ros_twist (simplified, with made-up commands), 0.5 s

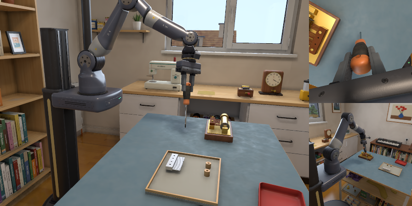R 584 -43 213, 5 -28 -96, -64 -75 18, 31. Base. Camera 779 -1085 422, -31 92 -26, 95 32 2

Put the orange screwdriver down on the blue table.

twist: {linear: {x: -0.188, y: -0.145, z: -0.067}, angular: {x: -0.42, y: -0.42, z: -0.81}}
gripper: {position: 0.028}
cmd_vel: {linear: {x: 0.000, y: 0.000}, angular: {z: 0.000}}
